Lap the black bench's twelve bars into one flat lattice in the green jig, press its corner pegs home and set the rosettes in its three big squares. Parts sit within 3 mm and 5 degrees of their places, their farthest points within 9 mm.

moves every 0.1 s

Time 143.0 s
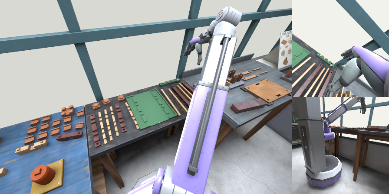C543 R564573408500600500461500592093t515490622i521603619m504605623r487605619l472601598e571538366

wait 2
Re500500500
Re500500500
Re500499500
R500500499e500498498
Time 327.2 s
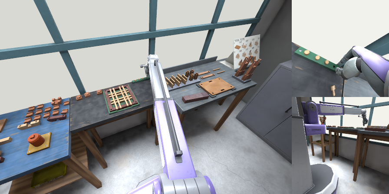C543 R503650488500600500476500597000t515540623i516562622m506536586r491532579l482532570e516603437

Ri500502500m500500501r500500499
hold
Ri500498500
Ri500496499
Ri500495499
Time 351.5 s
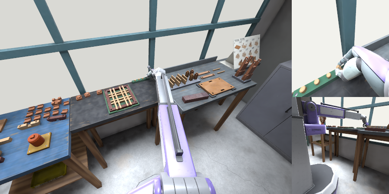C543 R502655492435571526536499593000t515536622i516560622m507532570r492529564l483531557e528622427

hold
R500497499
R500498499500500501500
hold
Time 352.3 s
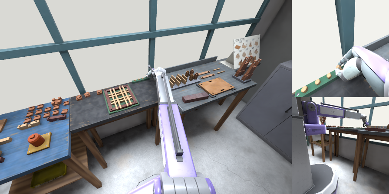C543 R503654491434571526536500593000t515536622i516560622m507532570r492529564l483531557e528621426

R501502497
hold
hold
hold
R500499500
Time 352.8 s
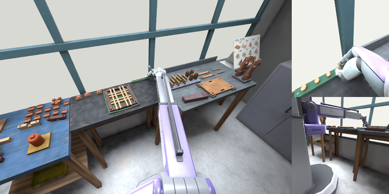C543 R503655491434571526536500593000t515536622i516560622m507532570r492529564l483531557e528622425

R500500500
hold
hold
R501499499
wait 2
R500500499
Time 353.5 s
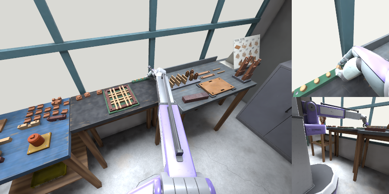C543 R503655491434571526536500593000t515536622i516560622m507532570r492529564l483531557e528622426

hold
R500500499
hold
hold
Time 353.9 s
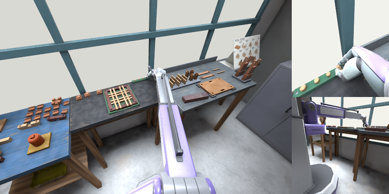C543 R503656491434571526536500593000t515536622i516560622m507532570r492529564l483531557e528622426

R501496499
R501493499
hold
R500497499
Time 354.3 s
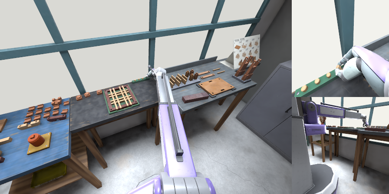C543 R503654491434571526536500593000t515536622i516560622m507532570r492529564l483531557e529621426

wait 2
R499498500
R497499500
R498500500
R500501500
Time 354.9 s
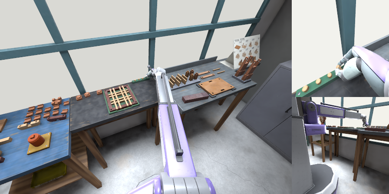C543 R502654491434571526536500593000t515536622i516560622m507532570r492529564l483531557e528621426

R501501500
R500500499
hold
hold
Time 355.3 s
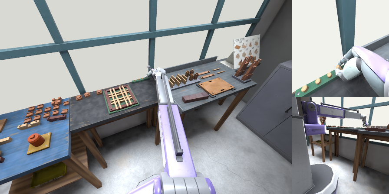C543 R502655491434571526536500593000t515536622i516560622m507532570r492529564l483531557e528622426

hold
R501500499
Rt501512495
hold
R500499499
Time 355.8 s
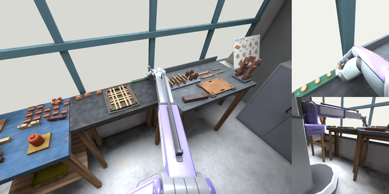C543 R502655491434571526536500593000t514536621i516561622m507532570r492529564l483531557e528622426

hold
hold
R500500500
R500501500
hold
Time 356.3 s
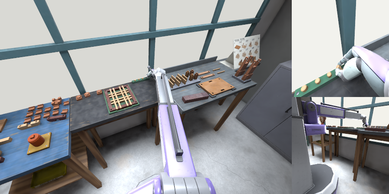C543 R502656491434571526536500593000t514536621i516561622m507532570r492529564l483531557e528622426

hold
R501499499
hold
hold
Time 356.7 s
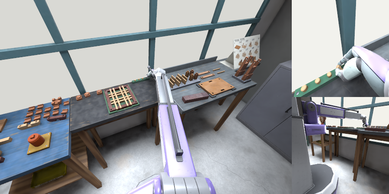C543 R502656491434571526536500593000t514536621i516561622m507532570r492529564l483531557e528622426

R501496499
R501493499
hold
R500497499
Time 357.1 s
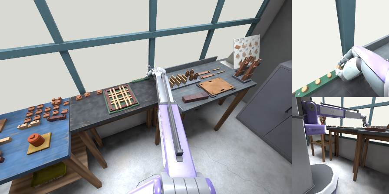C543 R502654491434571526536500593000t514536621i516561622m507532570r492529564l483531557e528621426

hold
hold
R502498500
R504499501
R504500501
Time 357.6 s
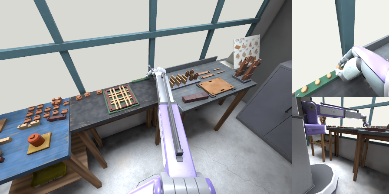C543 R503654491434571526536500593000t514536621i516561622m507532570r492529564l483531557e528621426

R502502500
R500501499
hold
hold
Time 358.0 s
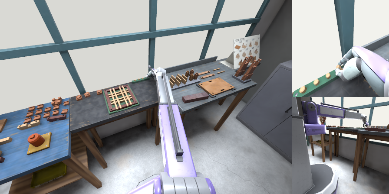C543 R503655491434571526536500593000t514536621i516561622m507532570r492529564l483531557e529622426

hold
R500499499
R500500499
hold
R501500499
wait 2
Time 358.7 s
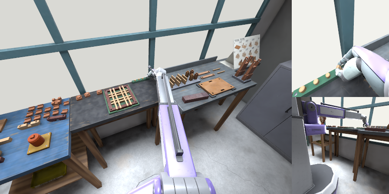C543 R503655491434571526536500593000t514536621i516561622m507532570r492529564l483531557e529622426

hold
R500499499
R500500500
hold
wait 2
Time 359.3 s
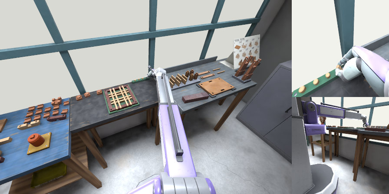C543 R503656492434571526536500593000t514536621i516561622m507532570r492529564l483531557e529622426

R500501499
R500502499
R501503499
R501504499
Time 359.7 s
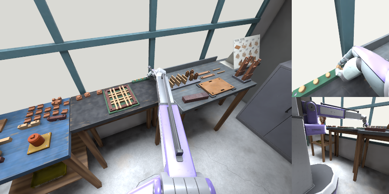C543 R503656492434571526536500593000t515536621i516561622m507532570r492529564l483531557e529623427

R501504499
R501503499t500506499i501495499
Rt500504499i501496499m500500503l501500502
R500503500m500501504r499501501l501500503
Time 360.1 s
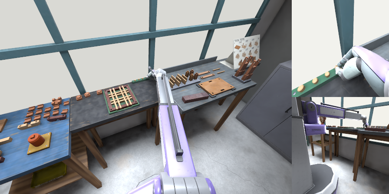C543 R506659487434571526537499593000t517540621i517557621m507532570r492529564l483531557e531626422

Ri500496499m500501505r499501502l501500504
Rt498505499m500501504r499501502l500500504
hold
R500500500
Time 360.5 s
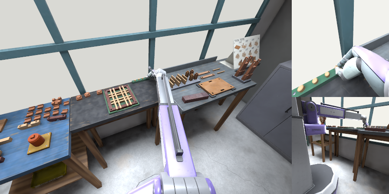C543 R506659487434571526537499593000t517539621i517557621m507533575r492530568l483531560e531626422

hold
hold
hold
R500499500
hold
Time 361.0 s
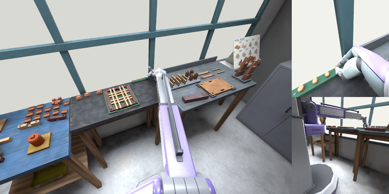C543 R503657492434571526536500593000t516539621i517556621m507533576r492530568l483531561e529623427

Rt499505498m500500501r500499500l501500502
hold
R500499499
Rr500500499
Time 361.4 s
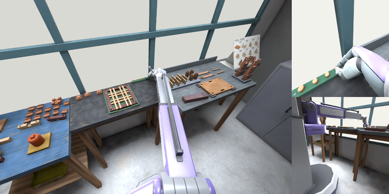C543 R503656491434571526536500593000t516540621i517556621m507533576r492529569l483531561e529623426

Rt499509498i501495499
hold
Rt500506498
R500500500t500501499i500499500r500500499
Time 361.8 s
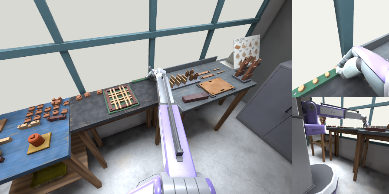C543 R503656491434571526536500593000t516542621i517554621m507534577r492529569l483531561e529623426

Rt500498499i500501500r500499500l499500500
Rt500498500i500502501r500499500l499500500
Rt499498500i499503501r500500499l501500500
Rt499498500r500501500l501500500
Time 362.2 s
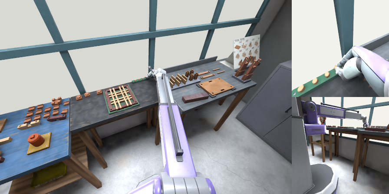C543 R503657491434571526536500593000t516540621i517556621m507533577r492528569l482531561e529623426

Rt500494501i499506501m500501505r500501503l501500504
Rt500490501i499508501m500502507r499502505l500501506
Rt500490501i499509501m500502508r499502505l499501505
Rm500502505r500501503l499501504
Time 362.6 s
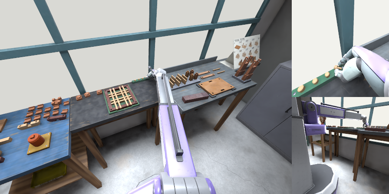C543 R503657491434571526536500593003t516531622i516564622m507535583r491531574l482532566e529623426

Rr500501503
Rm500501502l500501502
Rl501500503
Rr500500501
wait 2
R502496499500500499500
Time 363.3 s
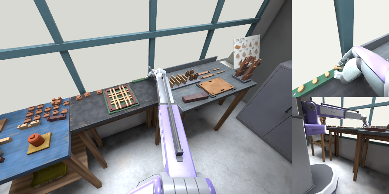C543 R503657491434571526536500593009t515528622i515567623m507536587r492531578l482532570e529623426

R502493498499500498500
R501492498497500493500
R498494499496499488500l500501501
R496496500495499485500
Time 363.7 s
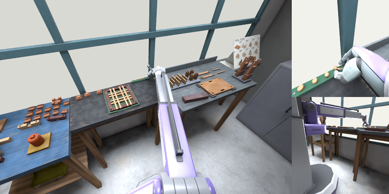C543 R504655491441577523536500593009t515528622i515567623m507536587r492531578l482532570e527619427

R496496500494499484500
R495496500494500484500
R495496500494500483500
R495496500494499483500
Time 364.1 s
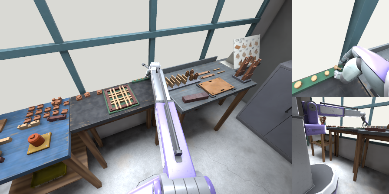C543 R502654491460590516535499594009t515528622i515567623m507536587r492532578l482532571e518612431

R495496500494499483500
R495497500494499483500
R495496500494499484500
R496496500494500485500
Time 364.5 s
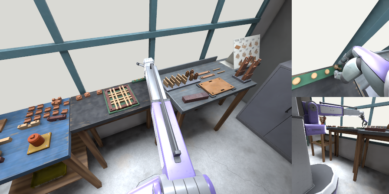C543 R501653491482598507534499594009t515528622i515567623m507536587r492532578l482532571e508607435

R496497500494500486500
R497498500496500488500
R498498500497499491500
hold
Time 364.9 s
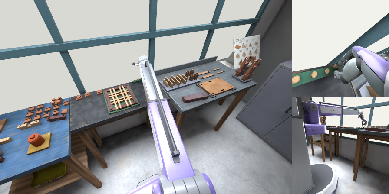C543 R500653491499600501533500594009t515528622i515567623m507536587r492532578l482532571e500605438

R500499499499500499500
hold
hold
hold
R500500502
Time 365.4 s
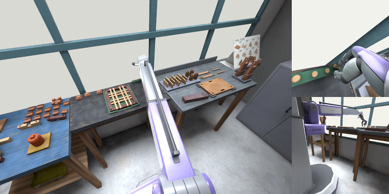C543 R500653491500600500533500594009t515528622i515567623m507536587r492532578l482532571e499605439

R499502505
R499506505
R500509502
R501509500
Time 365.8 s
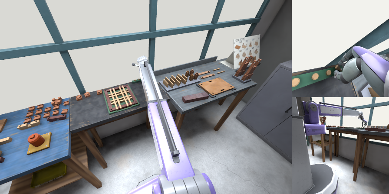C543 R500655493500600500533500594009t515528622i515567623m507536587r492532578l482532571e499607441

R501507500
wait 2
Rt500502500i500502500
R500500499t500505500i500499500
Ri500499500
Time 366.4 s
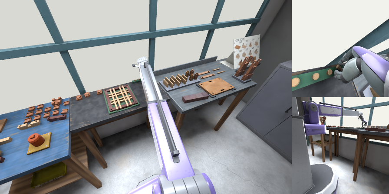C543 R500657493500600500533500594007t515530622i515567623m507536587r492532578l482532571e499609441

Rt500505500i500499500
Rt500505500i500499500
Rt500505500
Rt500505500
Rt500505500i500499500
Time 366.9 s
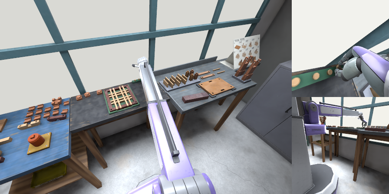C543 R500657493500600500533500594002t515535622i515566623m507536587r492532578l482532571e499609441

Rt500505500
Rt500505499i500499500
Rt500506499i500498500
hold
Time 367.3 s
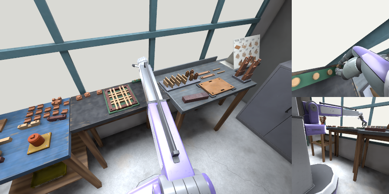C543 R500657493500600500533500594000t515538623i515566623m507537587r492532578l482532571e499609441

Rt500502499i500501500
Rt501506497i501496499m500499498r500499498l501500499
Rt501510495i501491498m500498496r500499496l501499496
Rt501511496i501489498m500498496
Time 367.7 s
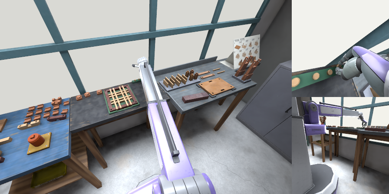C543 R500657493500600500533500594000t515539621i516565622m507536585r492531577l482532569e499609441

Rm500498496r500499496l502499496
R501499499m500498496r500499496l502500496
Rt501512496i502489498m500498496r500499496l501500496
Rm500498496r500499496l501499496
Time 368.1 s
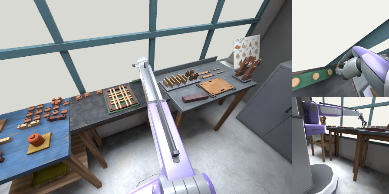C543 R500657493500600500533500594000t516539622i516564622m506534581r492530572l483531563e499609441

Rm500499496r500499496l500499496
Rm500499496r500499496l500500496
R501495499m500499496r500499496l500500497
R501485499m500499496r500499496l500500498
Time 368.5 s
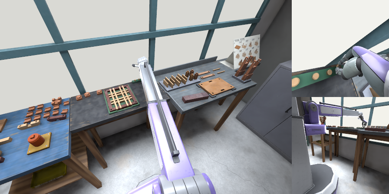C543 R500656493500600500533500594000t515539622i516564622m506533578r492528568l483531558e499608441

R502477493501496500500m500499496r500500496l500500498
R505476481501489500500i501490498m501499496
R509482468500482500500m501499496r500500497
R511490460500478500500
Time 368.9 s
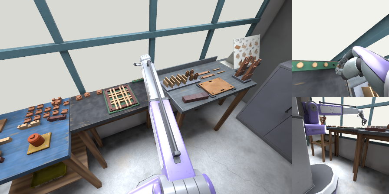C543 R502649486500600500520500598000t515539622i516563622m507532574r492528565l483531556e504602433

R511498456500475500500m500500497r500501498
R512505456500474500500
R511515460500477500500
R509526469500482501500
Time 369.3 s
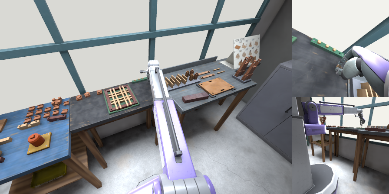C543 R506652468501600501483499599000t515539622i516563622m507532571r492529564l483531556e516604417

R505530481499489501500
R503527492499495500500
R501517498
R500508499
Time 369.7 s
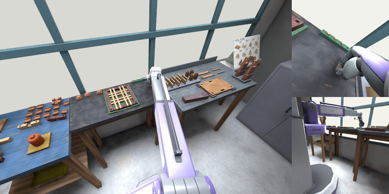C543 R507662464500600500476500597000t515539622i516563622m507532571r492529564l483531556e519613413

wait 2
R500500500t502509497i501492499m500500499
Rt500503499i500497500
Rt500499500i500501500m500500501r500500501
Rm500500501r500500501
